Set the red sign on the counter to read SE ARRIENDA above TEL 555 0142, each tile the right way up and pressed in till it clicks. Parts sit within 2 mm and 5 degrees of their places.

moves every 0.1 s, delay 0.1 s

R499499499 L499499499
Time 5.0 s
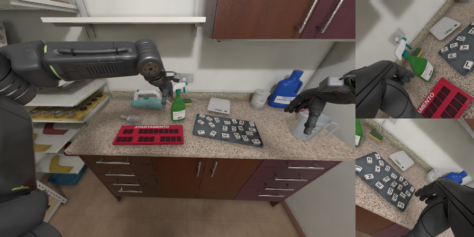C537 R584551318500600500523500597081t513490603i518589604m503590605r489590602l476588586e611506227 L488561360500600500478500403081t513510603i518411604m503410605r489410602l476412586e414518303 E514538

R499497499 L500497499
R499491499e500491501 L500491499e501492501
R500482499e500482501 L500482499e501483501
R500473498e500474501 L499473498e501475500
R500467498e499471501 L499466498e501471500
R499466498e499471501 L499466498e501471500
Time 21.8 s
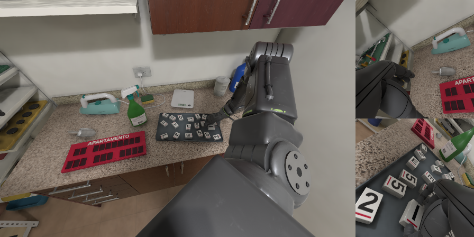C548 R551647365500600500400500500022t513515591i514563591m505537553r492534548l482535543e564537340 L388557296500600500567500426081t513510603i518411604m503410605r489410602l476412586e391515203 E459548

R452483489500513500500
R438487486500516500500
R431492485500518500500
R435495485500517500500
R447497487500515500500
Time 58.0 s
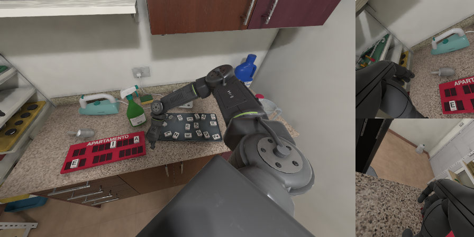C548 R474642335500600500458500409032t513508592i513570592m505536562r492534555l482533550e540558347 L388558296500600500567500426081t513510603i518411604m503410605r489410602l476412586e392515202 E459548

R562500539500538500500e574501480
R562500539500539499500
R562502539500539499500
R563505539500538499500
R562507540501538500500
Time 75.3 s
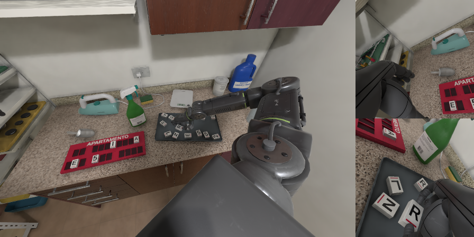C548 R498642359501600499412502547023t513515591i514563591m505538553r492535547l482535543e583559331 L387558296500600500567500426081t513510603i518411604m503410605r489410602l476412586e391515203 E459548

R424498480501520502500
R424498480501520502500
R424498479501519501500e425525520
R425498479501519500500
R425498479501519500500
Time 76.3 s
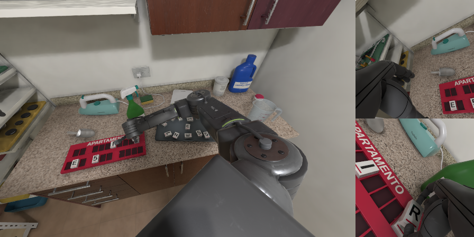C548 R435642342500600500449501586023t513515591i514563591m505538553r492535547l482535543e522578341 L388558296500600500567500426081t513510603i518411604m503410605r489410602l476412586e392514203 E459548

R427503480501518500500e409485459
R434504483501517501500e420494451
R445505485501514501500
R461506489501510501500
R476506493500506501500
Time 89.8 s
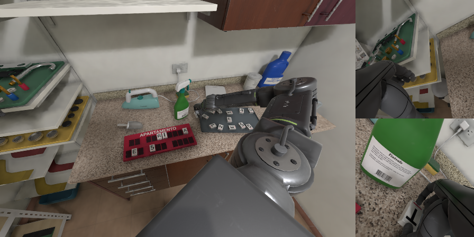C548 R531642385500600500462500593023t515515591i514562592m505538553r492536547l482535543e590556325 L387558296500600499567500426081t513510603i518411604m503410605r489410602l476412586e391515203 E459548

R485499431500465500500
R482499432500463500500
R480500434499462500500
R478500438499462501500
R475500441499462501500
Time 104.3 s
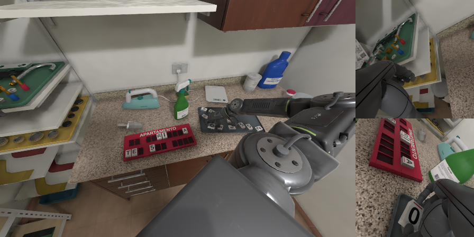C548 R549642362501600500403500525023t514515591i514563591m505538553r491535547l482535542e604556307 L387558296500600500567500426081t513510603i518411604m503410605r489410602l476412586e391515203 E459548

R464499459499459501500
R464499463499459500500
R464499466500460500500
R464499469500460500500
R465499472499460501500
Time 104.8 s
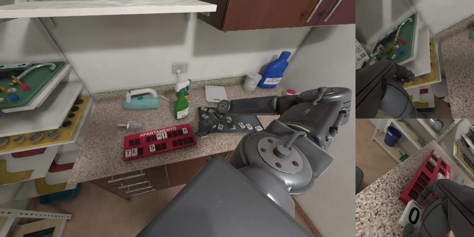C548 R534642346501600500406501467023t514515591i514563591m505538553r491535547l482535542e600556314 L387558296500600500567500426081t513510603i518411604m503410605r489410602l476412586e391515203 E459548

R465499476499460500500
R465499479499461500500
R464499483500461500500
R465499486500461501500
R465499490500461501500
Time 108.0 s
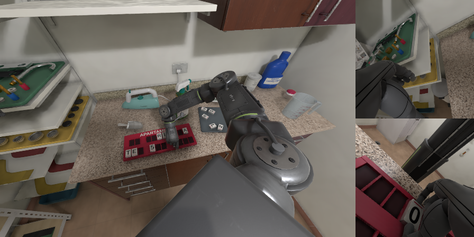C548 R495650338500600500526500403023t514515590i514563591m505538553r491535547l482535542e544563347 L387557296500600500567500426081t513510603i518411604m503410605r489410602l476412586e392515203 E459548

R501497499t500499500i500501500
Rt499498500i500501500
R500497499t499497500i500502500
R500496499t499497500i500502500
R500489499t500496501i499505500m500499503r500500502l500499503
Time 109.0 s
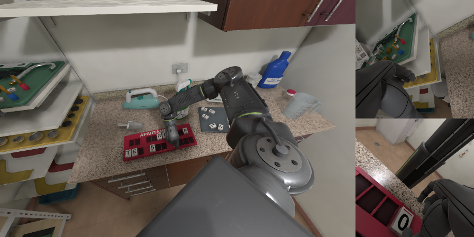C548 R496643336500600500526500403032t513509591i513570592m505537559r491534553l482534547e547559346 L388557296500600500567500426081t513510603i518411604m503410605r489410602l476412586e392514203 E459548

R505492477t499500500
R503496482r500500502l501500501
R502499490
hold
R501500498l500499501
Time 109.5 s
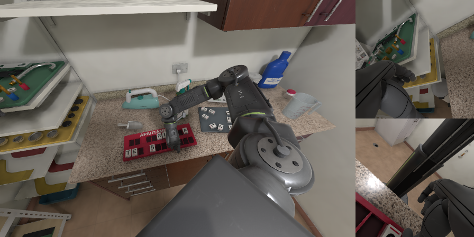C548 R497640328500600500526500403032t513509591i513570592m505536562r491534555l482534549e550558346 L387557296500600500567500426081t513510603i518411604m503410605r489410602l476412586e392514203 E459548

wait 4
R501500499
hold
hold
B499498500
B495490500
B489480500
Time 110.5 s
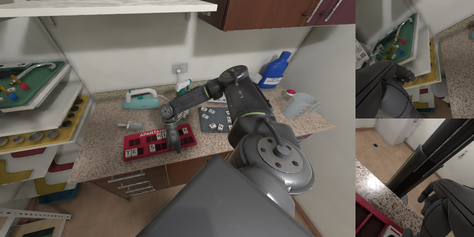C548 R498640328500600500526500403032t512509591i513570592m505536562r491534555l482533550e551558346 L388558296500600500567500426081t513510603i518411604m503410605r489410602l476412586e392514203 E459548

B483468501
B478459501
R506500501 B473451501
B470445501
B468441501
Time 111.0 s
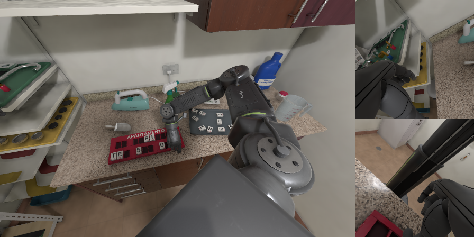C548 R498640328500600500526500403032t512509591i513570592m505536562r491534555l482533550e549558345 L388557296500600500567500426081t513510603i518411604m503410605r489410602l476412586e389514202 E459548

B468439501
B468440501
B470443502
B472448501
B476455501
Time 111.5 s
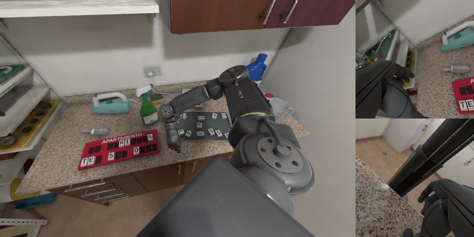C548 R497640328500600500526500403032t512509591i513570592m505536562r491534555l482533550e547558345 L387557296500600500567500426081t513510603i518411604m503410605r489410602l476412586e388514202 E459548

B480464501
B486474501
B492484500
hold
hold
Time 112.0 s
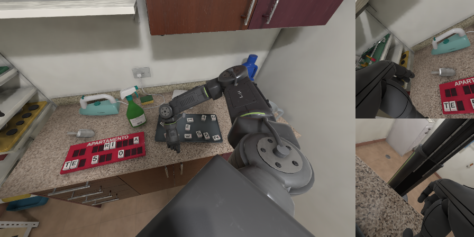C548 R497640328500600500526500403032t512509591i513570592m505536562r491534555l482533550e548558346 L386557296500600500567500426081t513510603i518411604m503410605r489410602l476412586e390515202 E459548

hold
hold
hold
hold
hold
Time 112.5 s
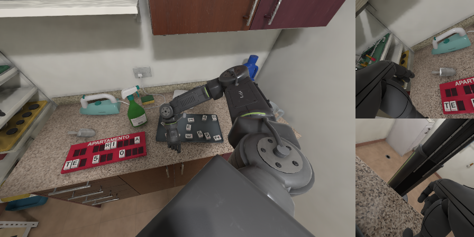C548 R498640328500600500526500403032t512509591i513570592m505536562r491534555l482533550e551558346 L388557296500600500567500426081t513510603i518411604m503410605r489410602l476412586e392514203 E459548

hold
hold
hold
hold
hold
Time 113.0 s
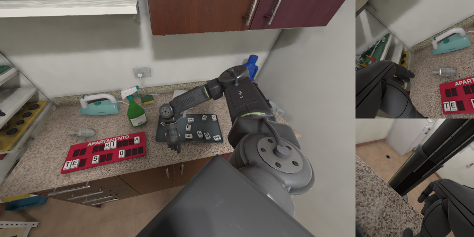C548 R498640328500600500526500403032t512509591i513570592m505536562r491534555l482533550e551558346 L388558296500600500567500426081t513510603i518411604m503410605r489410602l476412586e392514203 E459548

R503501504500505500500
R505503510500510500500
R509503519500518500500
R512502527500524500500
R516500533500530500500
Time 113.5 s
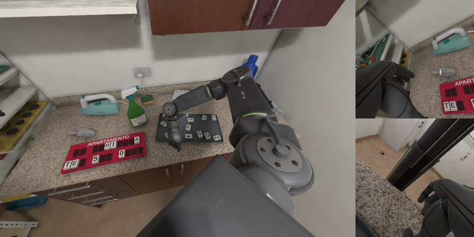C548 R499641332500600500513500401032t512509591i513570592m505536562r491534555l482533550e554558345 L387557296500600500567500426081t513510603i518411604m503410605r489410602l476412586e392514203 E459548

R518500536501533500500
R518500537501535500500
R518499538501535500500e522498492
R517499538500536500500
R517499538500536500500
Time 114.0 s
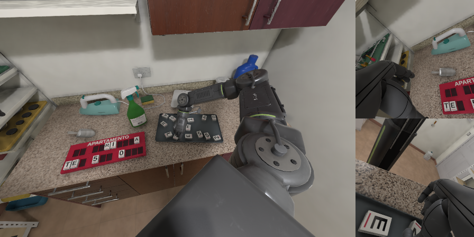C548 R506641348500600500465500406032t512509591i513570592m505536562r491534555l482533550e565559342 L387557296500600500567500426081t513510603i518411604m503410605r489410602l476412586e391514203 E459548

R517499538501535500500
R518500538501535500500
R518502538501535500500
R518505538501535500500
R517506538501535500500
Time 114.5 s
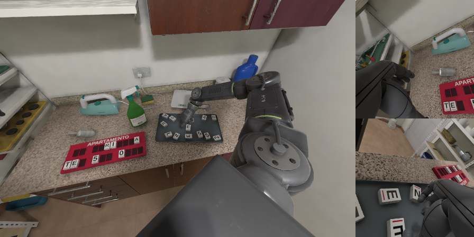C548 R513642365500600499423500436032t512509591i513570592m505536562r491534555l482533550e572559338 L387557296500600500567500426081t513510603i518411604m503410605r489410602l476412586e391514203 E459548

R517508537501535500500
R515509534501532500500
R513510529501528500500
R510510521501521500500
R507509514501514500500
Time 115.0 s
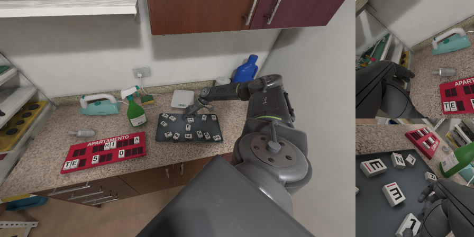C548 R520646380500600500402500478032t512509591i513570592m505536562r491534555l482533550e575560336 L387557296500600500567500426081t513510603i518411604m503410605r489410602l476412586e391514203 E459548

hold
R501502502500503500500
hold
hold
hold
hold
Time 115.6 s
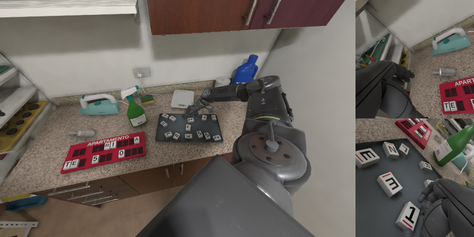C548 R521648383500600499401500487032t512509591i513570592m505536562r491534555l482533550e574562337 L387557296500600500567500426081t513510603i518411604m503410605r489410602l476412586e391514203 E459548

hold
R499498498
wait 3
R499506499t500502499i500497500
R499512499t501504499i501495500
R499512499
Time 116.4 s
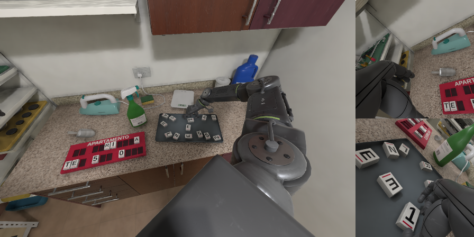C548 R521649383500600499401500487030t513510591i513569592m505536562r491534555l482533550e574562337 L387557296500600500567500426081t513510603i518411604m503410605r489410602l476412586e391514203 E459548

Rt501505500i501495500
R499501498501500500500t500504500i500495500
Rt500502500i500497500
R500499498t500504499i501495498m500500499r500500499l501500499
Rt501510498i502490496m500500497r500500497l501500498
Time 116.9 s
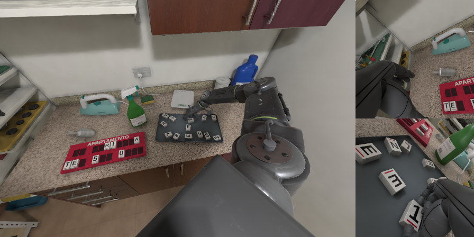C548 R520651383500600500401500487024t513514591i513564592m505536562r491534555l482533550e573563337 L387557296500600500567500426081t513510603i518411604m503410605r489410602l476412586e391514203 E459548

Rt501515496i502485494
Ri502486495m500500497l501500498
Rt501516496i502485495m500500497r500500498l501500498
Rr500500498
R500495499m500500497r500500498l500500498
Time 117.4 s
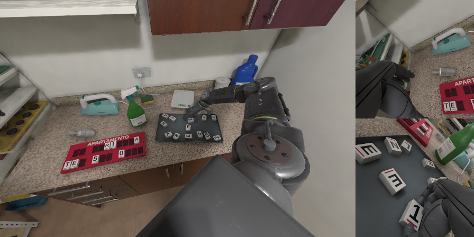C548 R520651383500600500401500487022t513515591i514563591m505537558r491534552l483533547e573563337 L387557296500600500567500426081t513510603i518411604m503410605r489410602l476412586e391514203 E459548

R500487499r500500498l500500498
R495480496500502500500
R488477490500506500500m500500498r500501498l500501498
R475479481500512500500
R463483473500518500500
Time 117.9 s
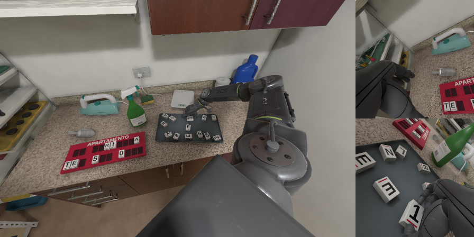C548 R518646381500600500400500491022t513515591i514563591m505537555r492534549l482533544e575561336 L387557296500600500567500426081t513510603i518411604m503410605r489410602l476412586e391514203 E459548

R454487468500522500500m500501498r500501499l500501499
R452492467500523501500
R453495467500522501500
R454498468500521501500
R455498468500520501500r500501499e482503510
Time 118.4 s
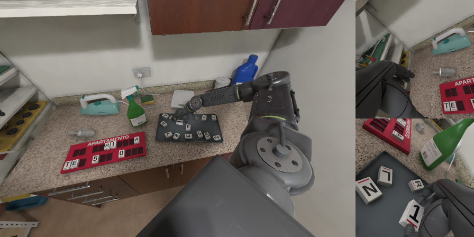C548 R500642369501600500402501521023t513515591i514563591m505538553r492535548l482535543e577557335 L387557296500600500567500426081t513510603i518411604m503410605r489410602l476412586e392514203 E459548

R455498468500521501500e480512510
R451499466500523501500
R445499464501527501500
R439498460501530502500
R436498459501531502500e436527517
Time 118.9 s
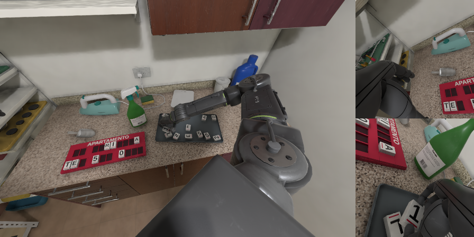C548 R480642355502600499414502551023t513515591i514563591m505538552r492536547l482535543e568562340 L387557296500600500567500426081t513510603i518411604m503410605r489410602l476412586e391514203 E459548

R435498457501531502500e424526514
R436498457501531501500e414524508
R437500456500531500500e407521500
R437502456500530500500e398509492
R441504458500528500500e393488485
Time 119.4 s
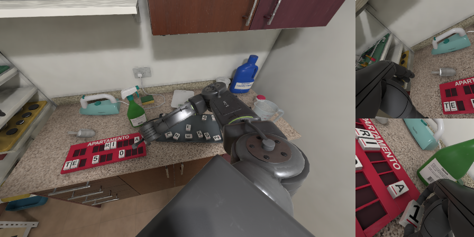C548 R453642337500600499445501584023t513515591i514563591m505538552r492536547l482535543e537573344 L388558296500600500567500426081t513510603i518411604m503410605r489410602l476412586e392514203 E459548

R448506463501525500500e398473478
R460505472501520500500e420473476
R472505481501514500500e446484478
R485503489501508500500e469491485
R494501495
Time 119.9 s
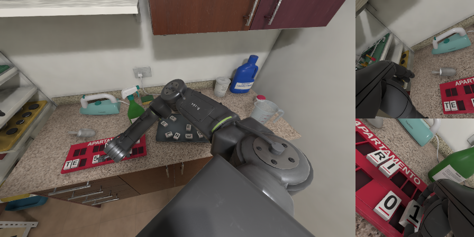C548 R435645324500600500473500596023t513515591i514563591m505538552r492536547l482535543e501566337 L388558296500600500567500426081t513510603i518411604m503410605r489410602l476412586e393514203 E459548

hold
hold
hold
hold
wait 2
R503500500
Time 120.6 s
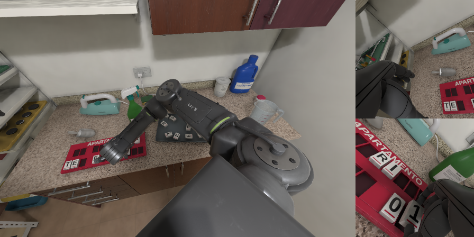C548 R433645323500600501475500597023t513515591i514563591m505538552r492536547l482535543e496565334 L388557296500600500567500426081t513510603i518411604m503410605r489410602l476412586e392514203 E459548

hold
hold
R502500500
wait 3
R501503499
R500507499e496501497
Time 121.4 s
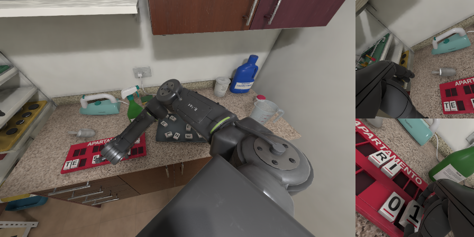C548 R434645323500600500475500597023t513515591i514563591m505538552r492536547l482535543e497565335 L388557296500600500567500426081t513510603i518411604m503410605r489410602l476412586e392514203 E459548

R500509499e494500496
R500509500e493497496
R501508500e495499497
R501508500e496501497
R502507500
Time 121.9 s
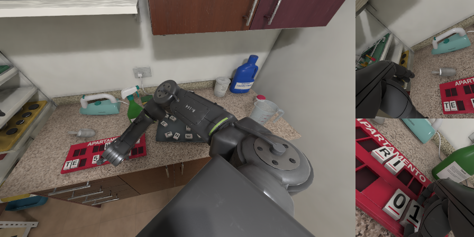C548 R433649323500600500475500597023t513515591i514563591m505538552r492536547l482535543e495565333 L388557296500600500567500426081t513510603i518411604m503410605r489410602l476412586e392514203 E459548

R502507500
R502507500
R501506500499500500500
hold
hold
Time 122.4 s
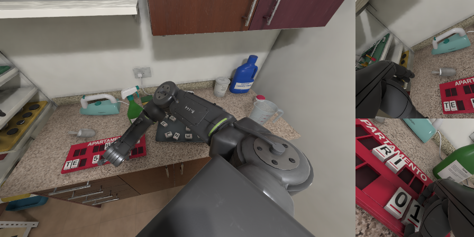C548 R433651324500600500475500597023t513515590i513563591m505538552r492536547l482535543e494566333 L387558296500600500567500426081t513510603i518411604m503410605r489410602l476412586e392515204 E459548

hold
R501501500t501508498i501492498
R501498500t500501500i500499500
R501497500t500499500i500501500
Rt499498500i500502500
R502497500t499497500i500502500
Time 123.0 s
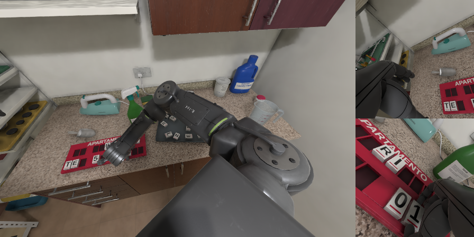C548 R433650323500600500475500597024t513514590i513564591m505538552r492536547l482535543e494565333 L387558296500600500567500426081t513510603i518411604m503410605r489410602l476412586e392515203 E459548

R502496499t499497500i500503500
R502490499t500495502i499505501m500499504r500500501l500500502
R503483500t500497501m500500505r500498505l500499503e497483501
R511479502t501498500m500500506r500499504l501498503e500471504
R523479505t501500500m500500505l501499504e505462507
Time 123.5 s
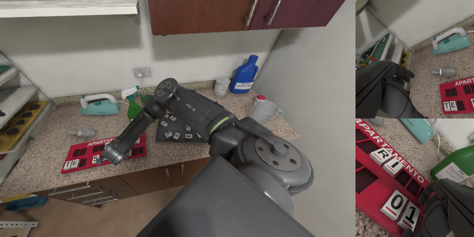C548 R434646323500600500475500597032t512509592i513570592m505537556r492535550l482534545e495563334 L388558296500600500567500426081t513510603i518411604m503410605r489410602l476412586e392514203 E459548

R542485509m500500504r500500502l500500503e519468514
R558491514m500500503l500500503e534475519
R570496517r500500502e548484523
R577498519e560491524
R581499519r500500502l500500501e572496523
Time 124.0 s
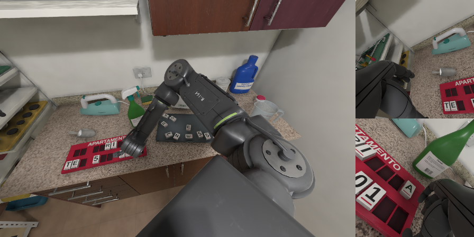C548 R453642329500600500475500597032t513509592i513570592m505537562r492535553l482533549e504551340 L388558296500600500567500426081t513510603i518411604m503410605r489410602l476412586e392514203 E459548

R583500519e577496518
R582500518e589503512
R581500518r500499501e603514502
R581500518e619523487
R581501518500501500500e625525469
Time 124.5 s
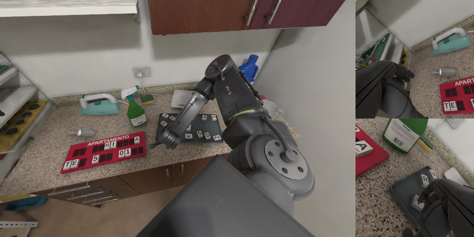C548 R487641337500600500475500597032t513509592i513570592m505537562r492534555l482533550e538550347 L388557296500600500567500426081t513510603i518411604m503410605r489410602l476412586e392514203 E459548

R581504518e620523451
R582506519e607513439
R583508520e590502434
R581508519e570491436
R573508517e550487446
